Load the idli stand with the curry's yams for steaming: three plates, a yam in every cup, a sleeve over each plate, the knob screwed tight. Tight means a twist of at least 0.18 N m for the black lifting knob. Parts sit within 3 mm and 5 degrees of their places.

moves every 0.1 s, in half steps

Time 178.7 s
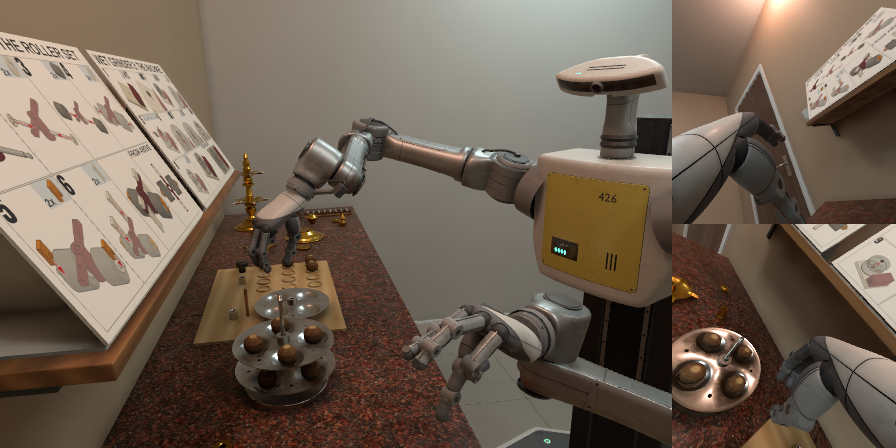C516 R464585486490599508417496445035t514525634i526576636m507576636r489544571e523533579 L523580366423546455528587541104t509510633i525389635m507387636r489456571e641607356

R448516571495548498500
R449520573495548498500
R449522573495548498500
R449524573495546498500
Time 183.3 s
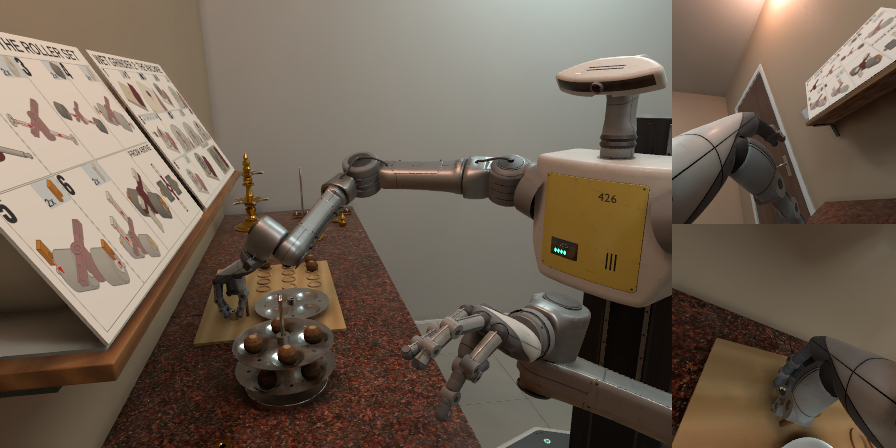C516 R429632525500600500406500534014t516533634i527564636m507563635r489544566e518556576 L522580366423546455528587541104t509510633i525389635m507387636r489456571e640607356

R502484499t501513496r500501497
R504470499t501513496m499495498r500501497
R509446490500498500500t501513497r500501497e502470499
R517426477500492500500t501513497
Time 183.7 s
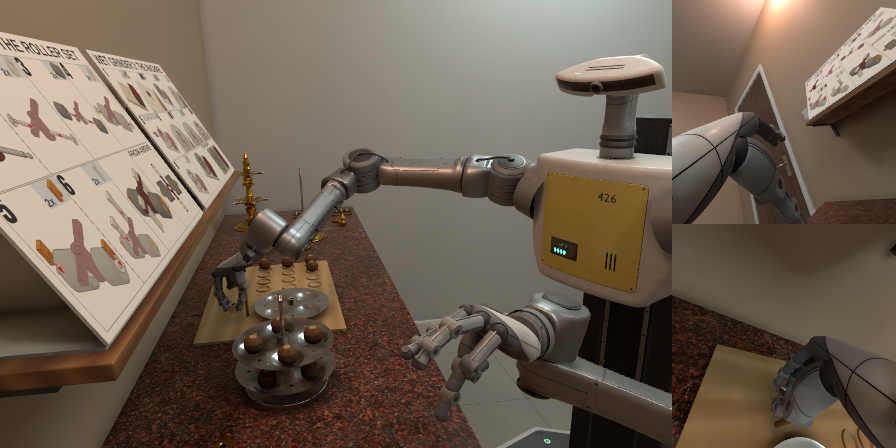C516 R430625524500600500406500533014t516533634i526564636m506563635r489545562e518553576 L522580366423546455528587541104t509510633i525389635m507387636r489456571e640607356

R532414449500484500500t501513496r500501498
R546416423500474500500t501513496
R556416406499468498500t501513496r500502499
R560416400499466498500t501513496e496464478
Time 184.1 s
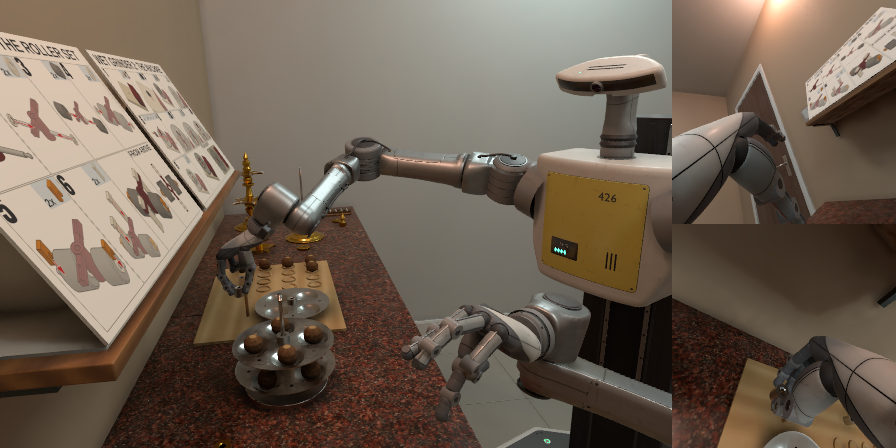C516 R439608508500600500401500515014t516533634i526564636m506563635r489547560e519546577 L522580366423546455528587541104t509510633i525389635m507387636r489456571e641607356

R564418397500466500500t501513496e496460474
R565418394500464500500t501513496
R566422392499464498500t501513496
R566426392499464498500t501513496
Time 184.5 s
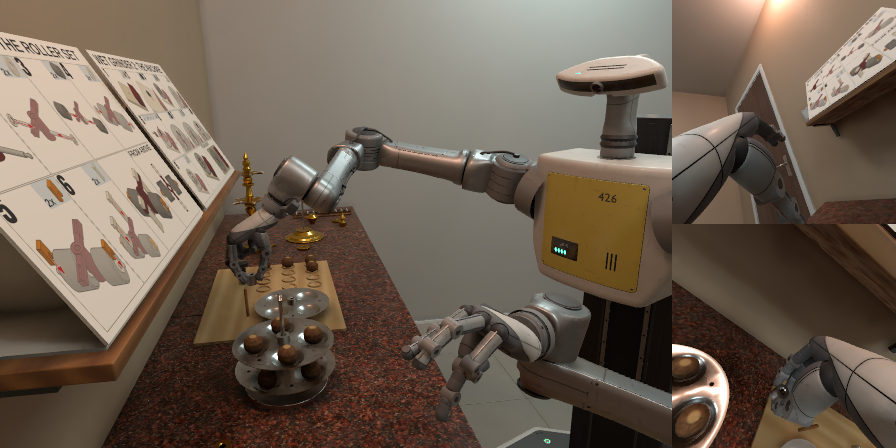C516 R452592487500600500400500490014t516533634i526564636m506563635r489547560e519538571 L523580366423546455528587541104t509510633i525389635m507387636r489456571e640607356

R567432389499462498500t501513497e491470448
R566434392500462500500t501513497
R562440399500466500500t501513497
R556452410500470500500t501513496
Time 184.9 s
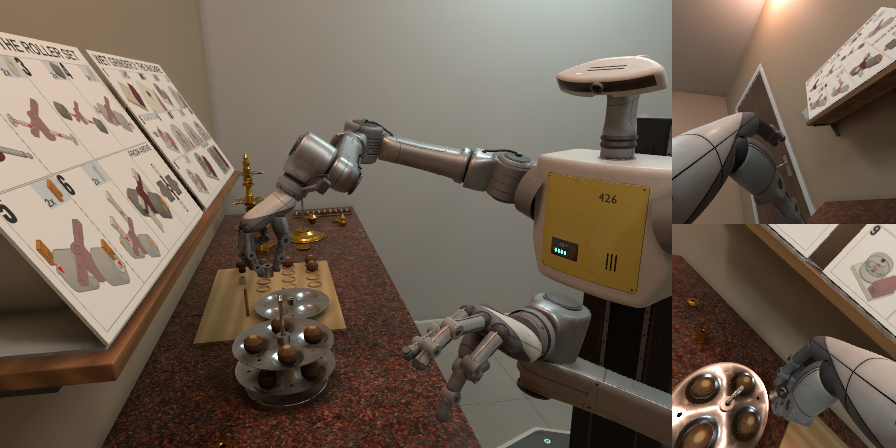C516 R464580465500600500406500466014t516533634i526564636m506563635r489547560e517532561 L523580365423546455528587541104t509510633i525389635m507387636r489456571e640607356

R543478432499476498500t501513496
R529502453499482498500t501513496
R516520475t500513496
R509524490498496501500t500513496e495512493
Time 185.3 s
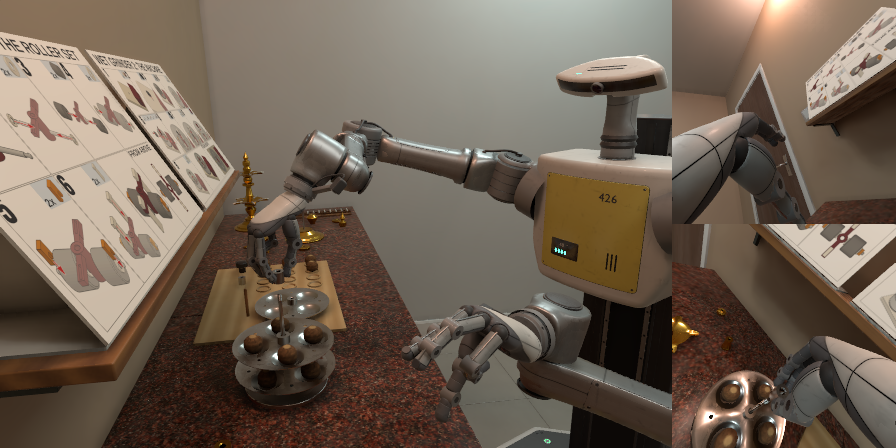C516 R469580456500600501410501456014t516533634i526564636m506563635r489547560e516532555 L523580365423546455528587541104t509510633i525389635m507387636r489456571e640607356

R504516500t500513496e497508497
Rt500513496e499502496
R503500501t500513497
Rt500513497
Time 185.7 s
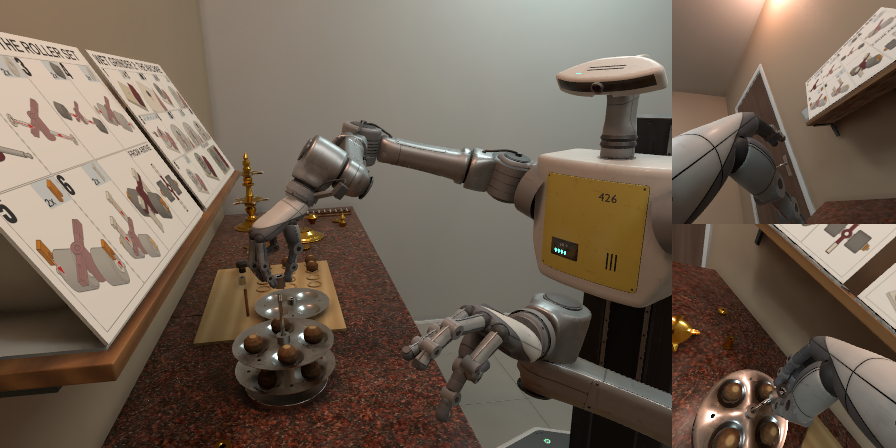C516 R470582456500600500410500455014t516533634i526564636m506563635r489547560e515533555 L523580365423546455528587541104t509510633i525389635m507387636r489456571e640607356

Rt500513497
Rt500513496m500496499
R501498504t500513496
Rt500513496
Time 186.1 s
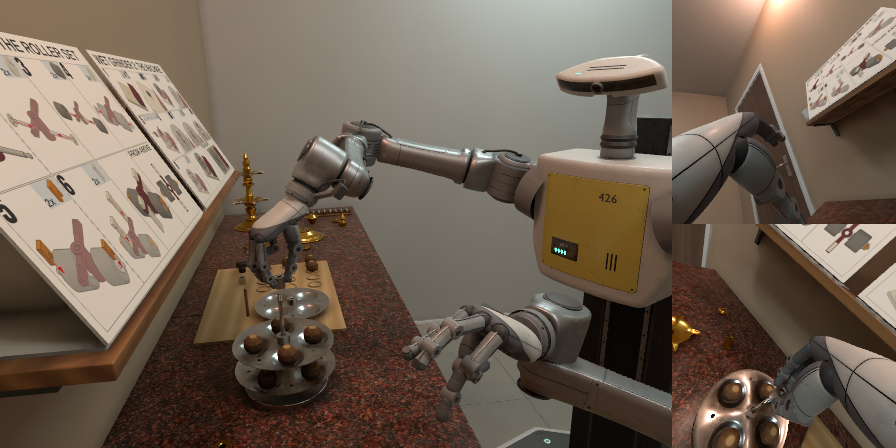C516 R470582456500600500410500455014t516533634i526564636m507563636r489547560e515533555 L523580365423546455528587541104t509510633i525389635m507387636r489456571e640607356

Rt500513496
Rt500513496m500495498
Rt500513497
Rt500513497
R501504502t500513496
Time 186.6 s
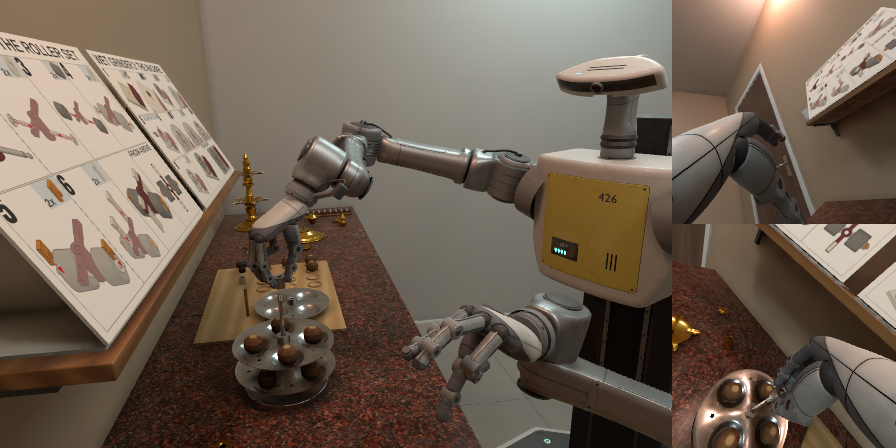C516 R470582456500600500410500455014t516533634i526564636m507563636r489547560e516533555 L523580365423546455528587541104t509510633i525389635m507387636r489456571e640607356

R500512500501500502500t500513496
R500518500501500504500t500513496
R500520500t500513496
R501522502498500501500t500513496
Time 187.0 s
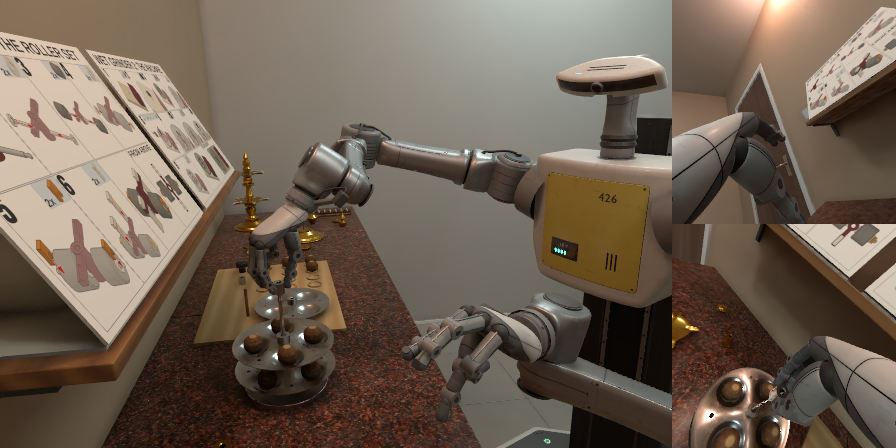C516 R469586456499600501410499455014t516533634i526564636m507563636r489547560e515535555 L523580365423546455528587541104t509510633i525389635m507387636r489456571e640607356

R501528504497500499500t500513496
R501544504494500496500t500513496
R501562502492500495500t500513496
R501570504492500495500t500513496e494540507
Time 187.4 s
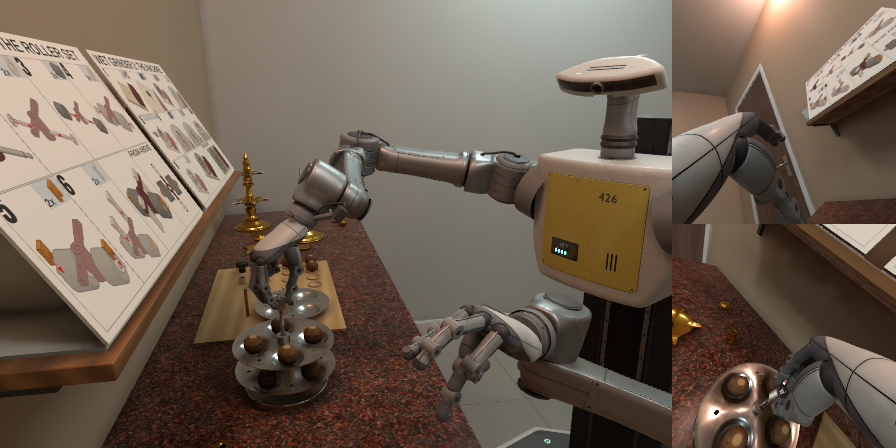C516 R469595456501600497410499455014t516533634i526564636m507563636r489547560e514540557 L523580365423546455528587541104t509510633i525389635m507387636r489456571e640607356

R501562504492500495500t500513496e496532506
R501546502492500497500t500513496
R501532502t500513496
R503520501t500513497
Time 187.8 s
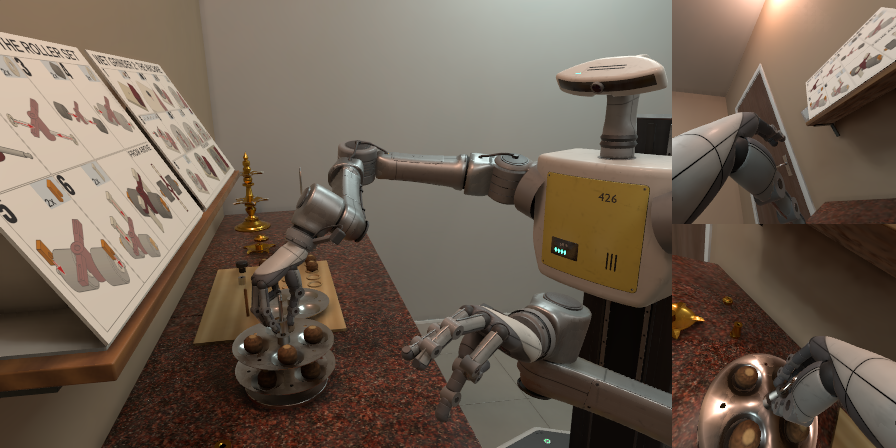C516 R469606456504600493410500455014t516533634i526564636m507563636r489547560e514546558 L523580365423546455528587541104t509510633i525389635m507387636r489456571e641607356

R503508501t500513497
Rt500507498i499496499m500498499
Rt500500499i500501500m500500501
Rm500501500
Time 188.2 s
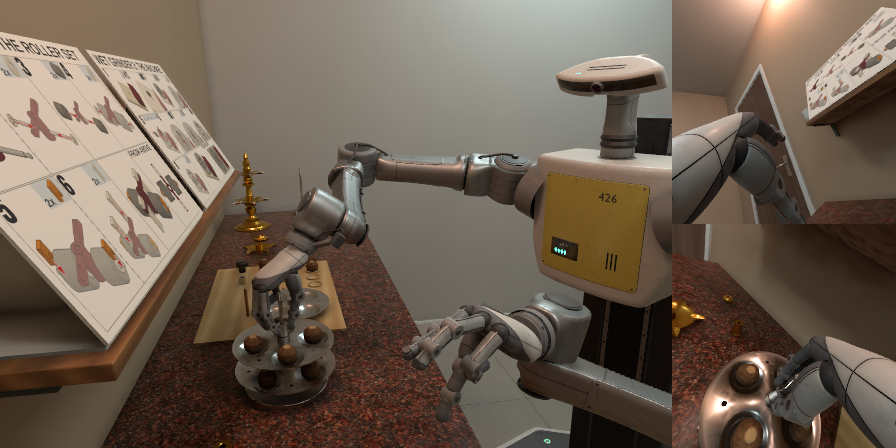C516 R469607456504600492410500455016t516532634i526565636m507563636r489547560e513547559 L523580365423546455528587541104t509510633i525389635m507387636r489456571e640607356

Rt500499500
Ri500501500m500501499
Rt500499500m500501500
Rt499496500i500505500m500505500
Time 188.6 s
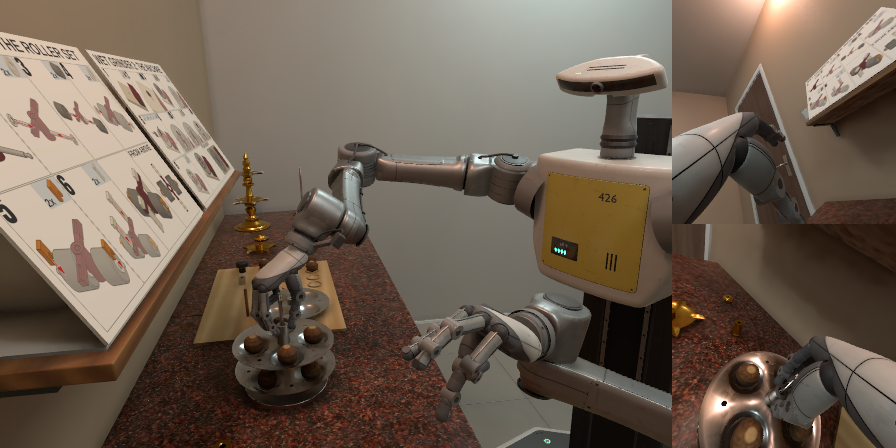C516 R469607456504600492410500455019t515531634i526566636m507565635r489547560e513547559 L523580365423546455528587541104t509510633i525389635m507387636r489456571e640607356

Rt499493500i500509500m500511500r500498505
hold
Rt500498500i499505500m500506500r500499506
Rr500499506
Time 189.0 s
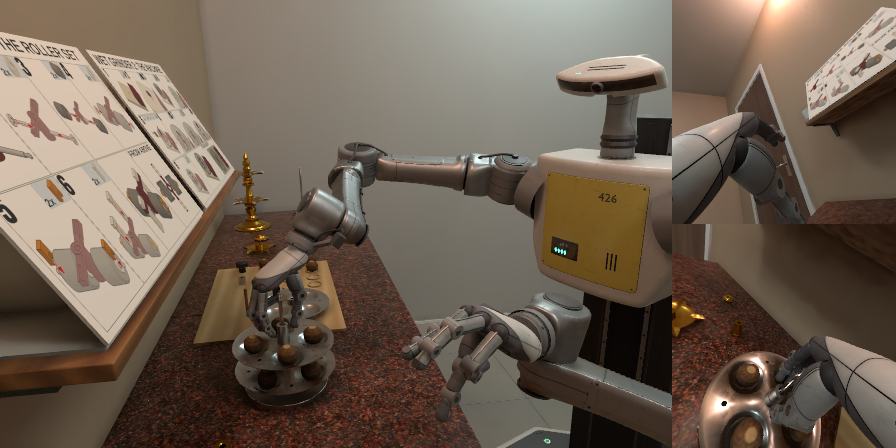C516 R469607456504600492410500455034t514525634i526575636m507575636r489545565e513547559 L523580365423546455528587541104t509510633i525389635m507387636r489456571e640607356

Rt500501500r500499505
Rt500501500r500498504
Rr500499502
hold
hold
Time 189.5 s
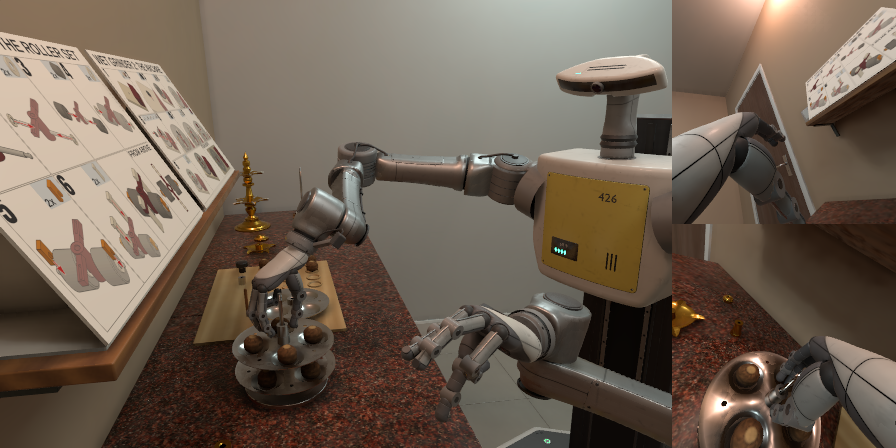C516 R469607456504600492410500455033t515526634i525575636m507575636r489543571e513547559 L523580365423546455528587541104t509510633i525389635m507387636r489456571e640607356

R501488502
R501476504t500498500i500502500m500502500
R498464511500502500500t500497500i500503500m500503500
R494460524500504500500
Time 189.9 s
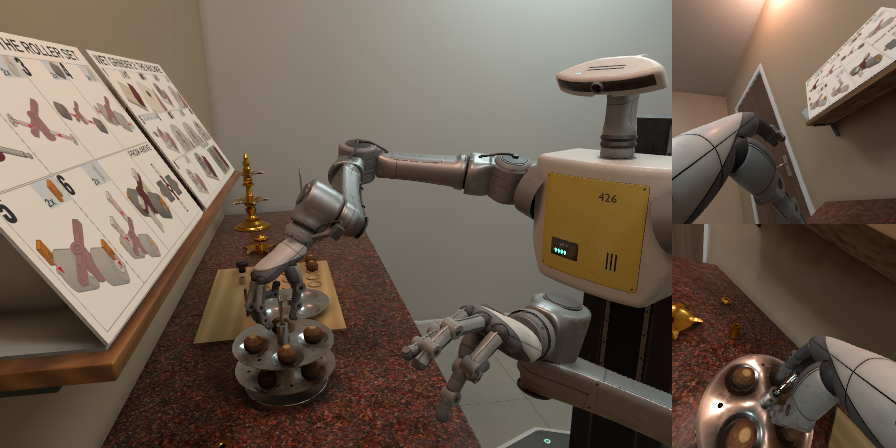C516 R469602458504600492410500456038t514524634i525578636m507578636r489543571e514545559 L523580365423546455528587541104t509510633i525389635m507387636r489456571e640607356

R484472549500508500500
R475490574500512500500
R469504599500516500500e520496563
R467508617502518499500e526494574
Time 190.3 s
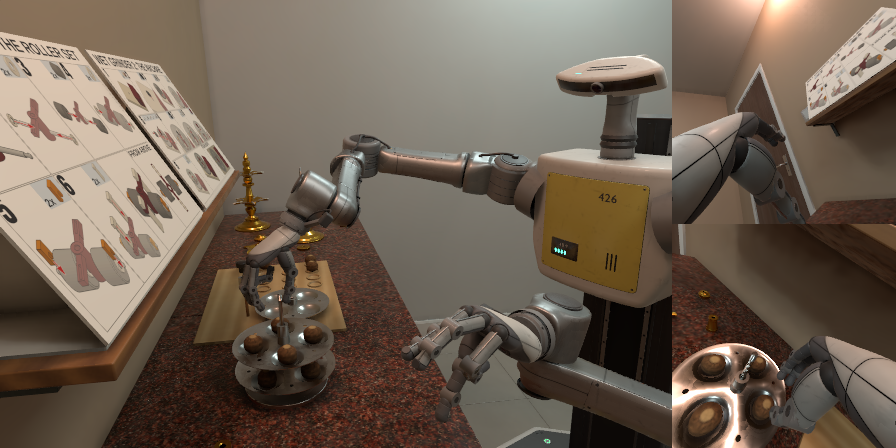C516 R463601474503600492406500465039t514523634i525578636m507578636r489543571e517543569 L522580366423546455528587541104t509510633i525389635m507387636r489456571e641607356

R472510630502520499500e532494580
R480514634502520499500e538496582
R491520634500518500500e545496586
R501522632500518500500
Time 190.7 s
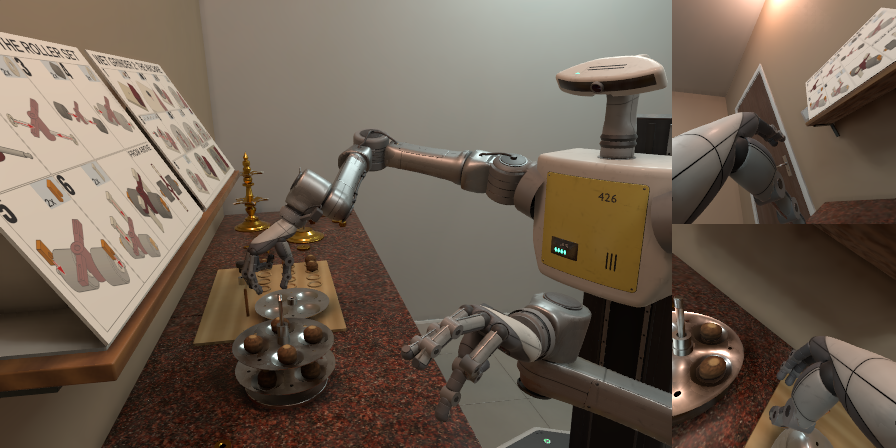C516 R459604501502600492403500477039t514523634i525578636m507578636r489543571e525541587 L523580366423546455528587541104t509510633i525389635m507387636r489456571e641607356

R514526632502518499500
R522528631503518501500
R527530622502518499500
R527532610502516499500
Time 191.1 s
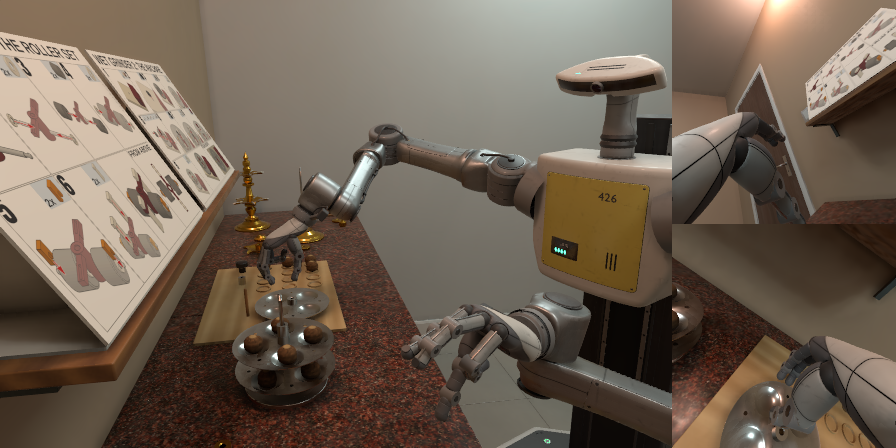C516 R463610527501600493400500490039t514523634i525578636m507578636r489543571e538540604 L523580366423546455528587541104t509510633i525389635m507387636r489456571e641607356

R521540584502510499500
R515548556502508499500
R509544529
R506532511
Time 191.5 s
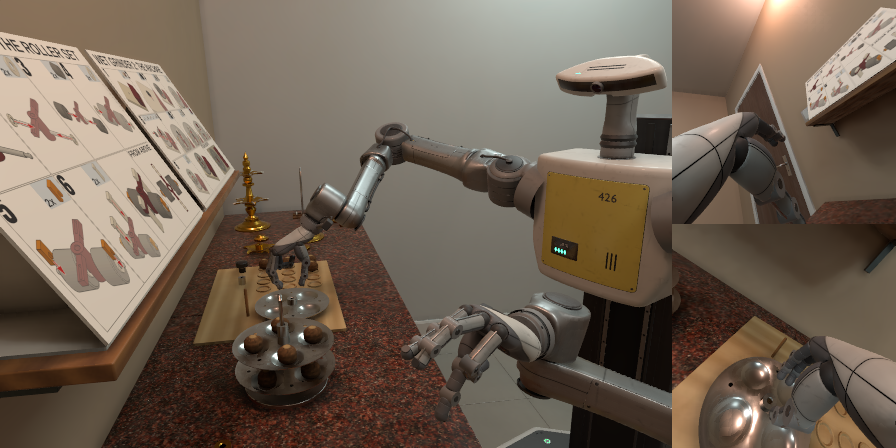C516 R466619538501600493400500495039t514523634i525578636m507578636r489543571e544540610 L522580366423546455528587541104t509510633i525389635m507387636r489456571e640607356

R503514501
R502502499
hold
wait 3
R503496497
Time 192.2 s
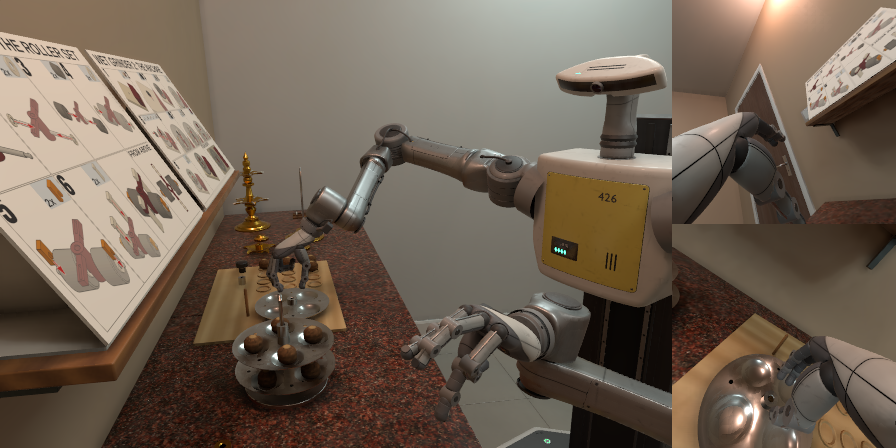C516 R466621538501600493400500495039t514523634i525578636m507578636r489543571e544541610 L522580366423546455528587541104t509510633i525389635m507387636r489456571e640607356

hold
R501496497
hold
hold
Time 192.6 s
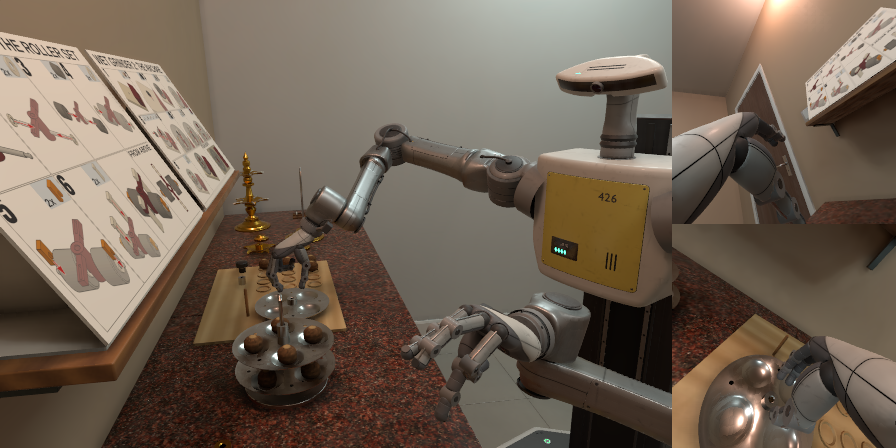C516 R466621537501600493400501495039t514523634i525578636m507578636r489543571e543541610 L522580366423546455528587541104t509510633i525389635m507387636r489456571e640607356

R502506499
R504514499t500502501i500497500m500498500
R504528499t501505501i500494500m500494500
R502536499498500501500t501505500i500493500
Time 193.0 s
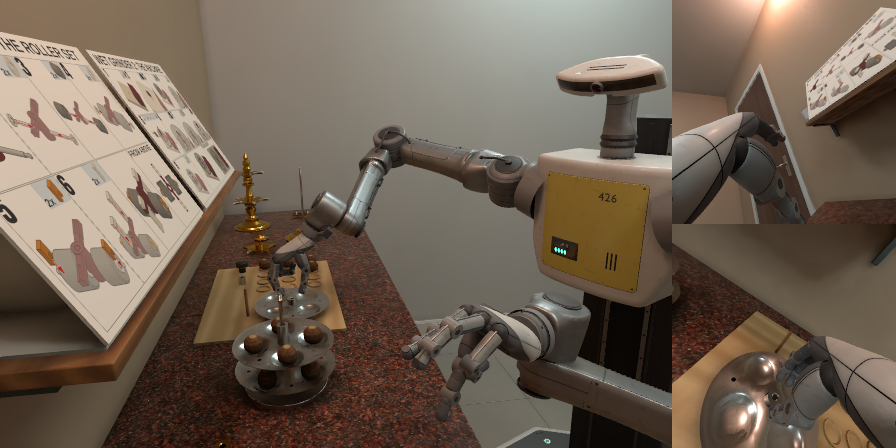C516 R466625537501600493400501495032t514526635i525574636m507575636r489543571e543542609 L523580366423546455528587541104t509510633i525389635m507387636r489456571e640607356

R502532499t501507500i500493500m500494500
R502522499t501506500i500493500m500494500
R504510499t501505500i500493500m500494500
Rt500500499i500493500m500494500
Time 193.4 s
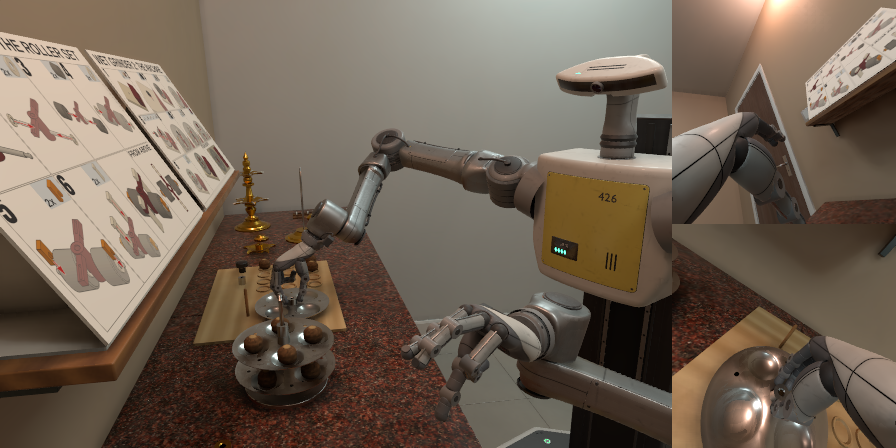C516 R466629537501600493400500495021t515530635i526567636m507568636r489543571e542545609 L523580366423546455528587541104t509510633i525389635m507387636r489456571e640607356

Rt500503499i500497499m500499499
Rt501511498i499494498m500496498r500500499
Rt502521495i499492497m499494497r500500497
Rt503525492i498489496m499490496
Rt503524492i498488496r500500497
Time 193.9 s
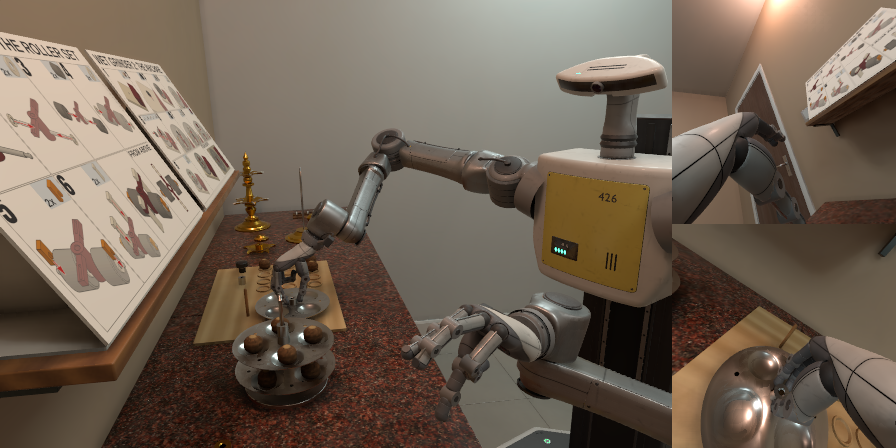C516 R466629537501600493400500495018t516532634i526566636m506567635r489543568e542545609 L523580366423546455528587541104t509510633i525389635m507387636r489456571e640607356

Rt502524493m500489496r500500497
Rt502523493i498487496r500500497
Rt502523493r500500497
R502496499t502523492r500501497
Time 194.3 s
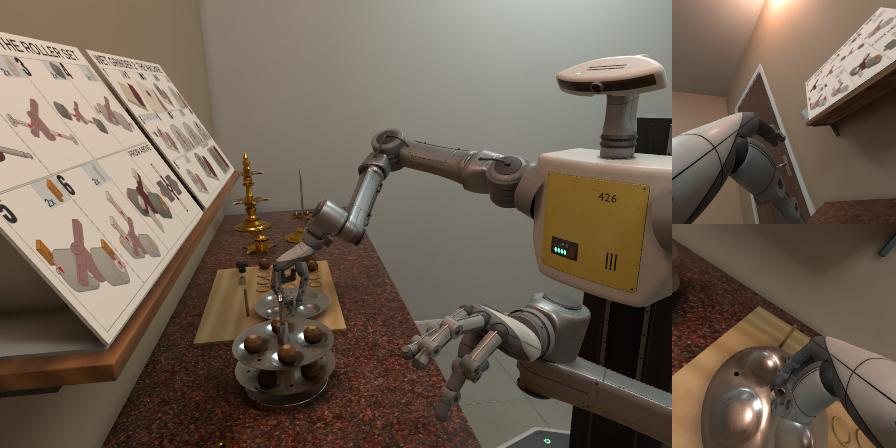C516 R466629537501600493400500495018t515532635i527566636m507567635r489543565e542545609 L522580366423546455528587541104t509510633i525389635m507387636r489456571e640607356

R502486499t502523492r500501497
R502472499t502523492i497487495r500501497
R503444497t502523492r500501498e506474500
R502416495t502523492
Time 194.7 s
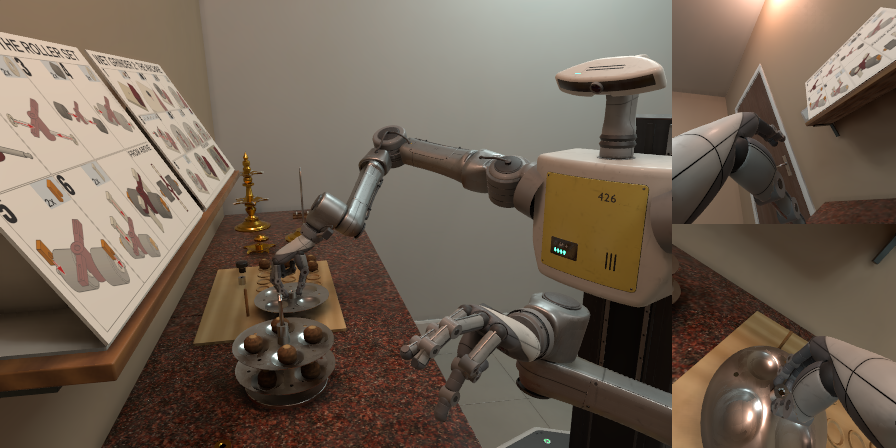C516 R466622537501600492400500495018t515532635i526565636m507567636r489545561e543542609 L522580366423546455528587541104t509510633i525389635m507387636r489456571e640607356

R503388490501500502500t502523492r500502499
R504372483t502524492
R504364471500498500500t503524492
R505364456t503524492
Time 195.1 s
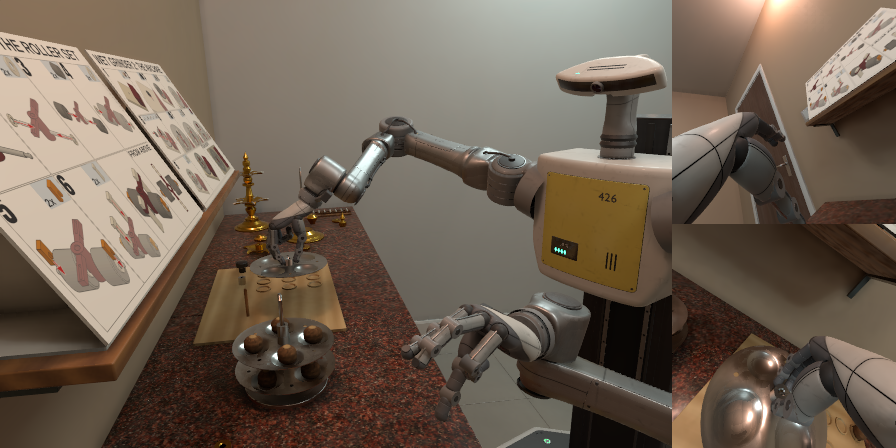C516 R466597533500600492400500494018t515532635i526565636m507567636r489547560e546535610 L523580366423546455528587541104t509510633i525389635m507387636r489456571e640607356

R506376436502498499500t503523492
R506392421502496499500t503523492e458480452
R505420417t503523492e454484447
R505446423t503523492e457488448
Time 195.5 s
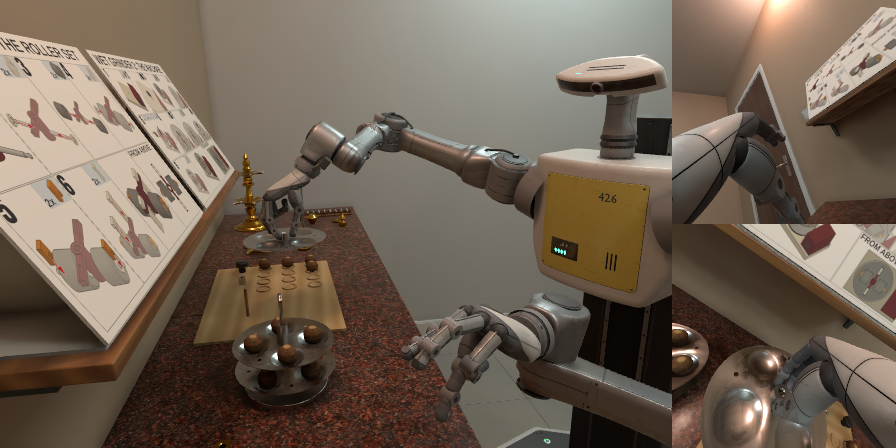C516 R467578518501600493400500492018t515532634i526565636m507567636r489547560e540531602 L522580366423546455528587541104t509510633i525389635m507387636r489456571e640607356

R505470440500498500500t503523492
R506482453t503523492
R505486447500498500500t503523492
R507484427499496503500t503523492
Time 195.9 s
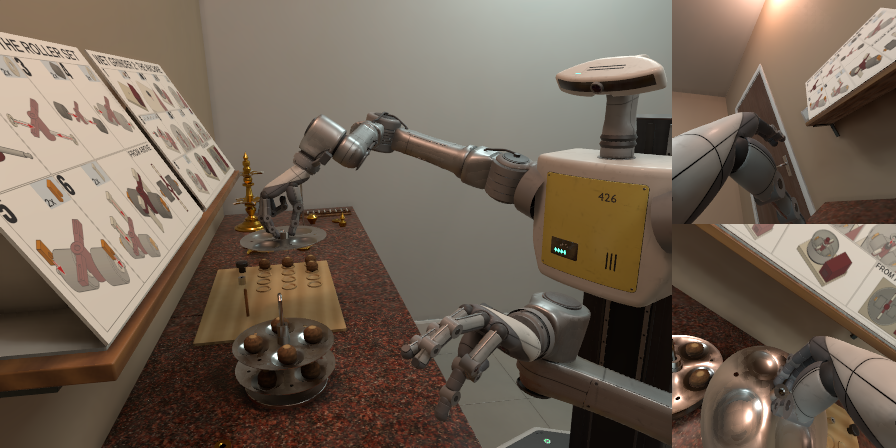C516 R467574506501600493400500491018t515532634i526565636m507567636r489547560e533530595 L523580366423546455528587541104t509510633i525389635m507387636r489456571e640607356

R507484399501496502500t503523492
R509486377500496500500t503523492
R510488363500494500500t503523492e445496388
R512490363t503523492e452498385
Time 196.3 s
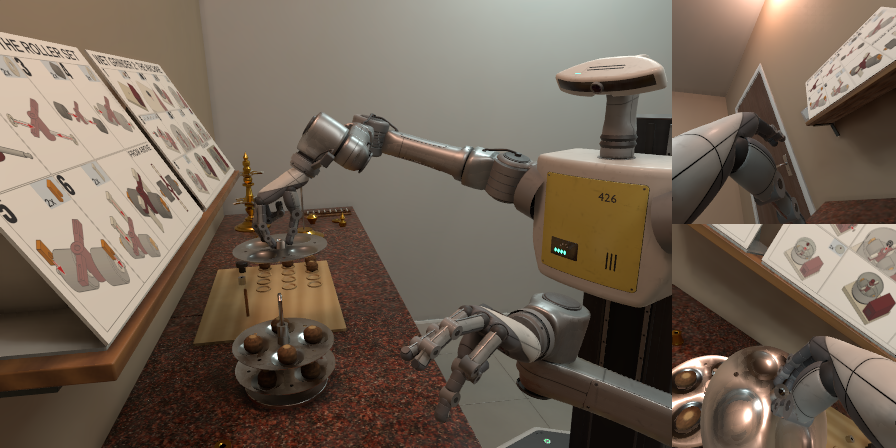C516 R468572481501600493401500487018t515532634i526565636m507567636r489547560e523530577 L522580365423546455528587541104t509510633i525389635m507387636r489456571e640607356

R511494372499496503500t503523492e460500385
R511500382498496501500t503523492e470504392
R508516409498496501500t503523492
R506530438t503523492
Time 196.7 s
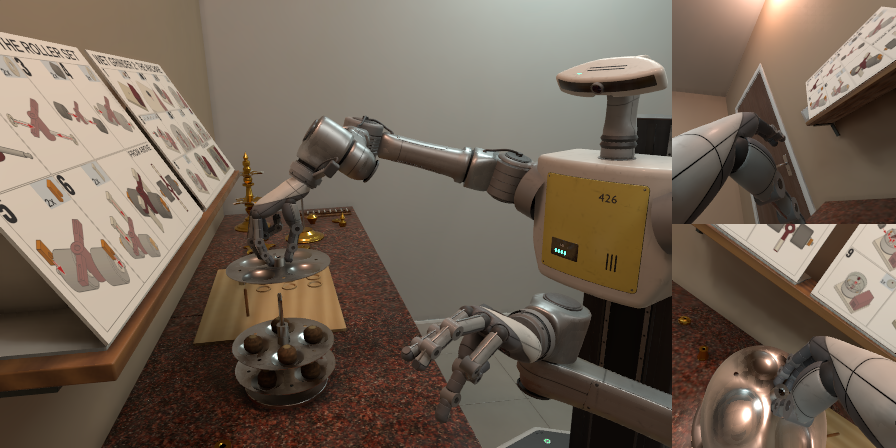C516 R470574459501600493401500485018t515532634i526565636m507567636r489547560e516530556 L523580365423546455528587542104t509510633i525389635m507387636r489456571e640607356

R501536470t503523493
R500528489t503523493
R502514499t503523493
Rt503524492
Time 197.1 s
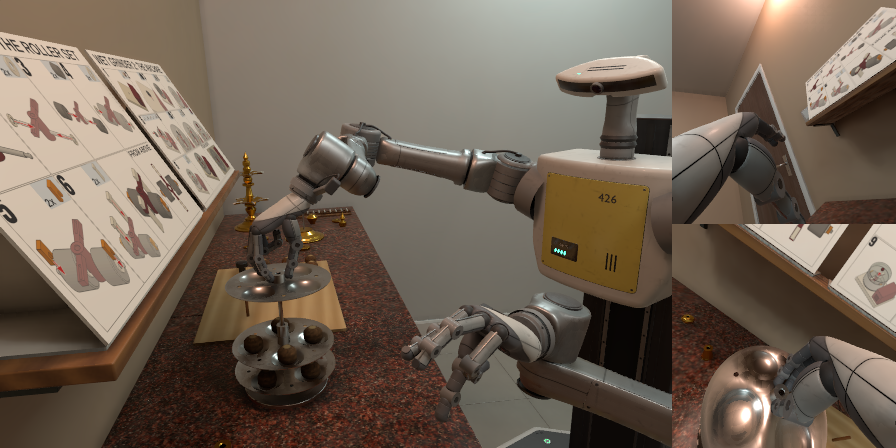C516 R470580456501600493401500485018t515532634i526565636m507567636r489547560e515534552 L523580366423546455528587541104t509510633i525389635m507387636r489456571e640607356

Rt503524492
Rt503524492
Rt503524492
Rt503524492
R501498504t503524492
R502498506t503524492
Rt503524492
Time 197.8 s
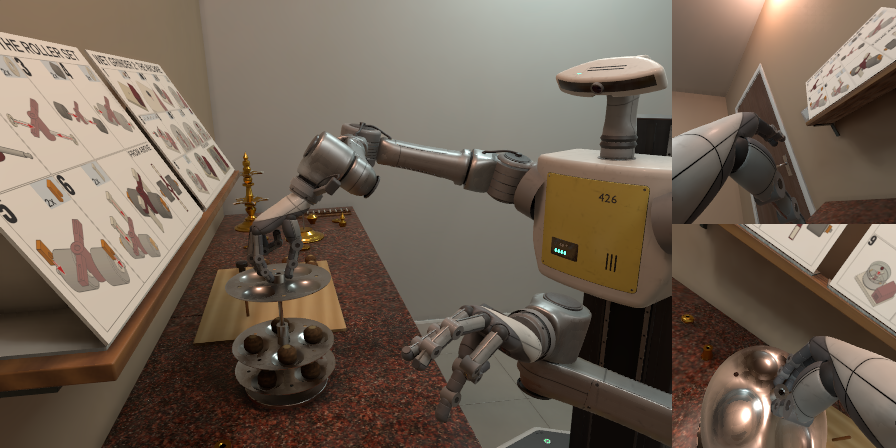C516 R470580456501600493401500485018t515532634i526565636m507567636r489547560e515534553 L523580365423546455528587541104t509510633i525389635m507387636r489456571e640607356

Rt503524492
Rt503524492
Rt503524492
R502502499t503524492
R502510499503498501500t503524492
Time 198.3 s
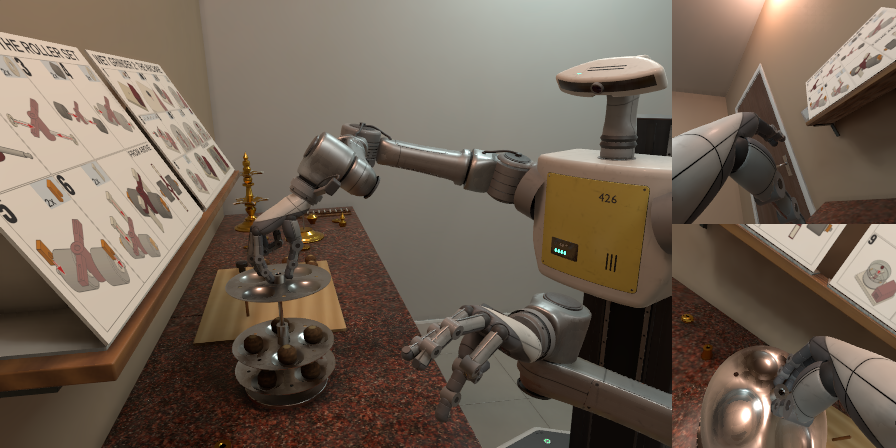C516 R470581456501600493401500485018t515532634i526565636m507567636r489547560e515534553 L523580365423546455528587541104t509510633i525389635m507387636r489456571e640607356

R502516499t503524492
R502520499t503524492
R503526501500502500500t503524492
R501536502t503524492
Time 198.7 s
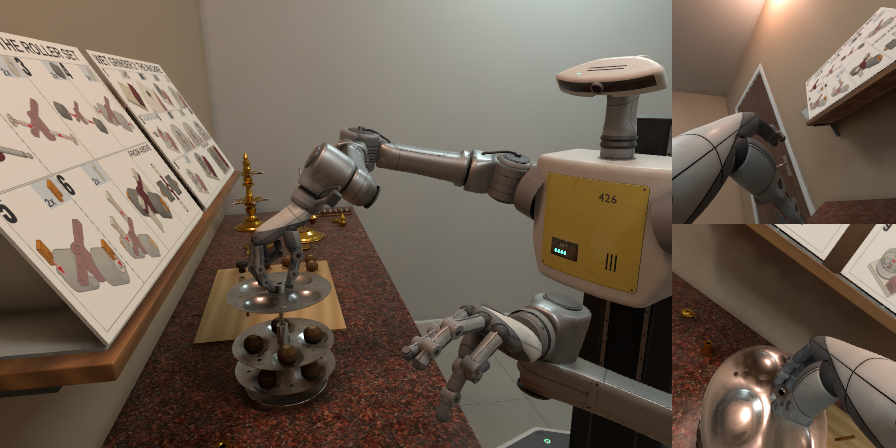C516 R470586456501600494401500485018t515532634i526565636m507567636r489547560e514536552 L523580365423546455528587541104t509510633i525389635m507387636r489456571e640607356

R501546502500504500500t503524492
R503554501t503524492e493528494
R503552501498504501500t503524492e495526498
R503538501t503524492e496518495
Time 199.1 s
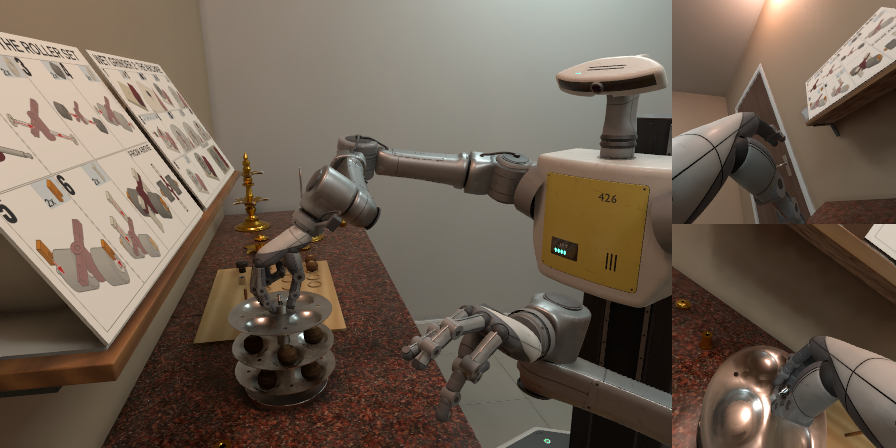C516 R469596456500600493401499487018t515532634i526565636m507567636r489547560e513541552 L523580365423546455528587541104t509510633i525389635m507387636r489456571e640607356

R503522501t503523492m499489495
R503508501t503523493
Rt502512497i498493498m500495498
Rt500500501i501500500m501500500
